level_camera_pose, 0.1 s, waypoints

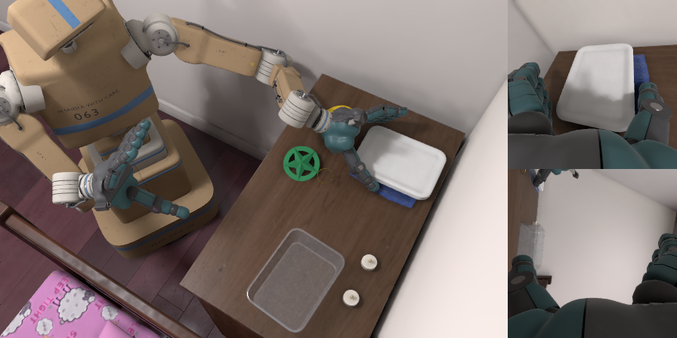R -247 909 479, 96 -27 -6, -25 -93 29, 156, tips 0 -124 161, 43 121 166, 14 121 166, -14 121 166, -43 121 166. L 285 1083 641, 86 47 -18, -31 22 -92, 156, tips 0 106 174, 43 -103 178, 14 -103 178, -14 -103 178, -43 -103 178. Camera 1126, -5 88 48, 100 5 0
R438727370596473494475407529156t500500500i500500500m500500500r500500500l500500500 L571771410586547482469522408156t500500500i500500500m500500500r500500500l500500500

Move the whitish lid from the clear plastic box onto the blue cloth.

R438727370596472495475407528156i500501499m500501499r500501499l500501499 L571768411586547482469522408156t500499500
